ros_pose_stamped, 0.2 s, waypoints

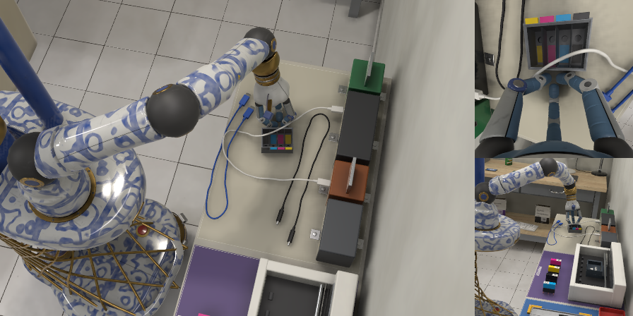R 441 398 20, 28 -15 -95, -94 14 -30, 10, tips 0 -13 147, 11 6 147, -11 7 146. Base. Camera 679 -269 1303, -21 37 -90, 91 41 -4
pose: {position: {x: 0.4412, y: 0.3976, z: 0.0197}, orientation: {x: -0.640, y: 0.751, z: -0.152, w: 0.058}}
gripper: {position: 0.0098}
thumb: {thumb_x: 0.0000, thumb_y: -0.0131, thumb_z: 0.1469}
index: {index_x: 0.0113, index_y: 0.0064, index_z: 0.1465}
middle: {middle_x: -0.0109, middle_y: 0.0065, middle_z: 0.1465}
base: {forward: 0.0000, left: 0.0000, turn_left: 0.000}

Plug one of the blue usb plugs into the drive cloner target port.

pose: {position: {x: 0.4425, y: 0.3905, z: 0.0183}, orientation: {x: -0.640, y: 0.751, z: -0.152, w: 0.058}}
gripper: {position: 0.0100}
thumb: {thumb_x: 0.0000, thumb_y: -0.0133, thumb_z: 0.1469}
index: {index_x: 0.0115, index_y: 0.0063, index_z: 0.1465}
middle: {middle_x: -0.0111, middle_y: 0.0068, middle_z: 0.1466}
